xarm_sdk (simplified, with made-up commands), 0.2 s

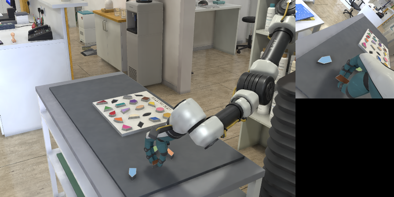R 599 -268 858, 0 0 -100, -6 -100 0, 13, tips 15 32 124, 24 61 125, 6 60 125, -10 41 58, -21 40 52. Base. Camera 1160 301 1426, -62 -67 -41, -74 68 0
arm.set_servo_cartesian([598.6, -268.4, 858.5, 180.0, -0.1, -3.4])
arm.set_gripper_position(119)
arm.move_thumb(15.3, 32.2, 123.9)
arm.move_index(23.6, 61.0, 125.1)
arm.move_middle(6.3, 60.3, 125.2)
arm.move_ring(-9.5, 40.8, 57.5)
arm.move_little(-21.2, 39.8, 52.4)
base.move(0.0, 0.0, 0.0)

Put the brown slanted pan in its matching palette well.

arm.set_servo_cartesian([578.3, -301.8, 866.7, 180.1, -0.1, 1.5])
arm.set_gripper_position(0)
arm.move_thumb(16.2, 44.8, 120.3)
arm.move_index(22.6, 54.4, 123.1)
arm.move_middle(5.9, 53.4, 122.2)
arm.move_ring(-10.1, 41.4, 56.9)
arm.move_little(-21.0, 40.4, 51.9)
